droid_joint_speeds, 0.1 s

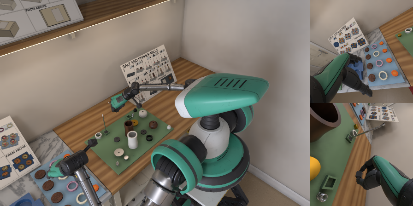R joints 82 20 -81 66 75 -44 -39, 674 -6 66, 45 -13 -88, 27 96 -1, 5, tips 14 33 124, 17 61 125, 7 44 67, -9 40 59, -21 39 53. L joints -4 55 56 126 64 -108 16, 342 480 239, 0 0 -100, -96 -26 0, 96, tips 15 12 123, 21 -106 124, 4 -106 125, -13 -107 122, -28 -104 102. Torso joints 263. Base. Camera -231 600 1037, 52 -55 -65, -73 -69 0

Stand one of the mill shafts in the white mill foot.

[0.27, 0.40, -0.06, 0.84, -0.31, -0.30, 0.86, 1.00, 0.000, 0.000, 0.000, 0.000, 0.000, 0.000, 0.000, 0.000, 0.000, 0.000, 0.000, 0.000, 0.000, 0.000, 0.000, -0.01, -0.01, 0.00, 0.01, -0.01, 0.00, 0.00, 0.00, 0.000, 0.000, 0.000, 0.000, 0.000, 0.000, 0.000, 0.000, 0.000, 0.000, 0.000, 0.000, 0.000, 0.000, 0.000, 0.005, 0.000, 0.000, 0.00]
